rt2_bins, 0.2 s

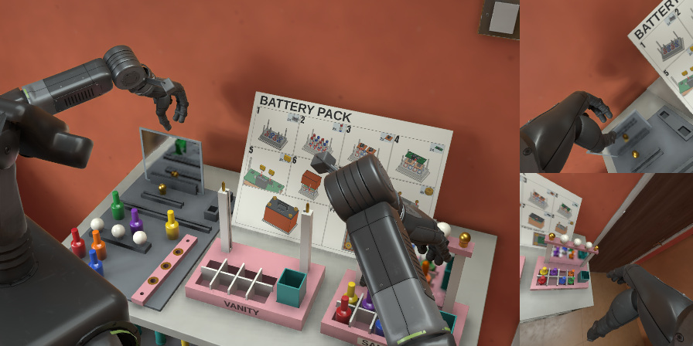R 459 -291 343, -1 0 -100, 96 -26 0, 96, tips 15 -12 123, 21 106 124, 4 106 125, -13 107 122, -28 104 102. L 623 421 223, 7 0 -100, -98 -17 -7, 24, tips 15 -27 124, 24 -66 126, 6 -66 125, -10 -40 66, -22 -39 60. Camera -201 -626 1039, 59 55 -59, 68 -73 -1

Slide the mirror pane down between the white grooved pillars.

0 128 128 128 128 128 128 0 128 128 128 128 128 128 128 128 128 128 128 128 128 128 128 131 142 116 129 128 149 190 128 128 128 128 128 128 128 128 128 128 128 128 128 128 128
